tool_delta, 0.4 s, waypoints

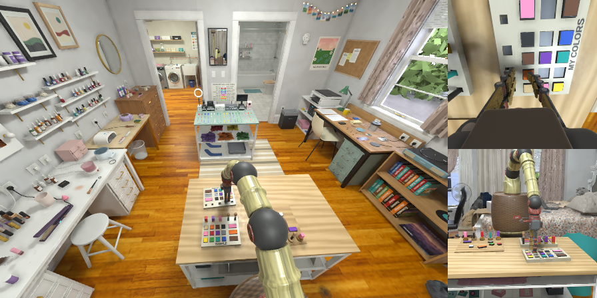R 25 1048 706, 0 100 1, -13 -1 99, 34. Base. Camera 1091, 0 62 79, 100 0 0

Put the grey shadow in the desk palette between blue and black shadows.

R452447468502500516499 B500500500
